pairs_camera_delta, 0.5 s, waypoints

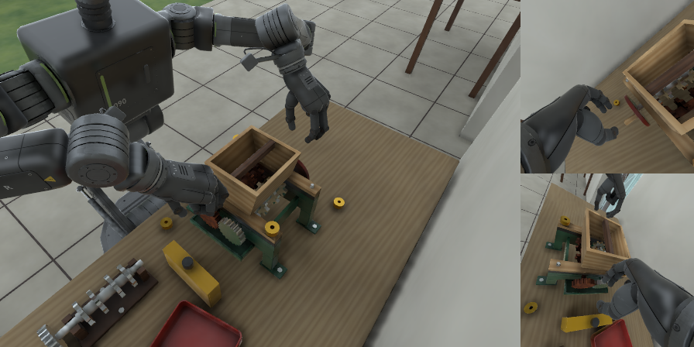R -116 61 580, -4 65 76, 93 -26 27, 36, tips 15 21 124, 23 73 126, 6 72 125, -10 40 66, -22 40 59. L 94 -98 726, -3 66 75, -73 -53 44, 37, tips 15 -21 125, 23 -73 125, 6 -72 125, -10 -40 66, -21 -39 59. Base. Camera 1455, 3 -65 -76

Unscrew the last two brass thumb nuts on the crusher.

R: position x=+94 y=+41 z=-29 rotation rx=+0.1 ry=-4.9 rz=-6.5 thumb thumb_x=+0 thumb_y=-1 thumb_z=+0 index index_x=+0 index_y=+0 index_z=+0 middle middle_x=+0 middle_y=+0 middle_z=+0 ring ring_x=+0 ring_y=+0 ring_z=-1 little little_x=+0 little_y=+0 little_z=+0 | L: position x=-100 y=-32 z=+26 rotation rx=+1.7 ry=-28.5 rz=-32.2 grip=+1 thumb thumb_x=+0 thumb_y=+0 thumb_z=+0 ring ring_x=+0 ring_y=+0 ring_z=-1 little little_x=+0 little_y=+1 little_z=+1 | base forward=+0 left=+0 turn_left=+0.0
